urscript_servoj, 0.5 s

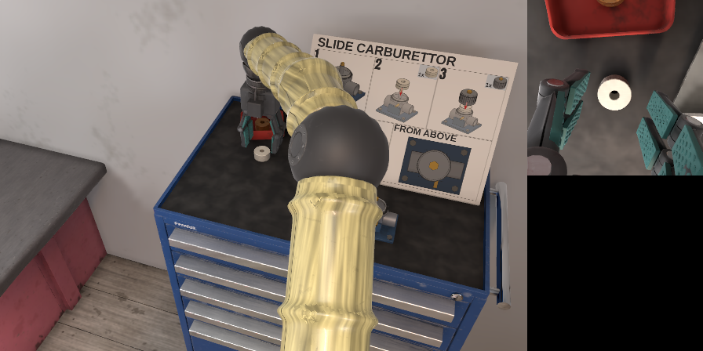R joints 126 3 26 57 -23 -73 33, 952 -72 56, 0 0 -100, -20 -98 0, 61. Torso joints 527. Base. Camera 67 -205 762, 73 11 -68, 13 -99 -1
servoj([2.1982, 0.0437, 0.4533, 1.0018, -0.4007, -1.2824, 0.5690])
rq_move(117)
set_torso([0.527])
set_base([0.000, 0.000, 0.0000])

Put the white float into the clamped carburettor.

servoj([2.1820, 0.0422, 0.4441, 1.0252, -0.4018, -1.2422, 0.5732])
rq_move(118)
set_base([0.000, 0.000, 0.0001])
